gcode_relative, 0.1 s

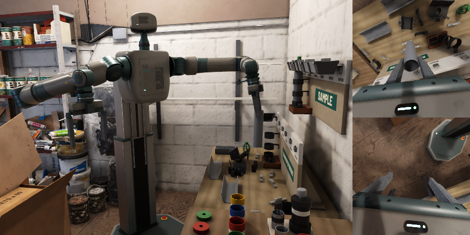R 338 -510 342, 0 0 -100, 0 100 0, 128. L 596 358 361, 17 7 -98, -38 92 0, 49. Base. Camera 1427 -991 640, -73 65 -18, 67 74 -3

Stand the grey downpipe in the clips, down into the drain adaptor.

T2 G91 G1 X-7.7 Y24.3 Z5.7 A0.0 B0.1 C1.7 S44.3
